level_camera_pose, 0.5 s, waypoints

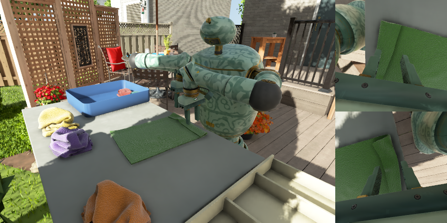R 68 348 910, -6 100 -3, 83 7 56, 40. L 113 366 770, 10 99 7, -82 12 -56, 40. Base. Camera 1232, 0 39 92, 100 -1 0
R517587477494600497583507556040 L528591442510599507418512444040 B500500500

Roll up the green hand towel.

R517589477495600494581507558040 L530592444504600503417505444040
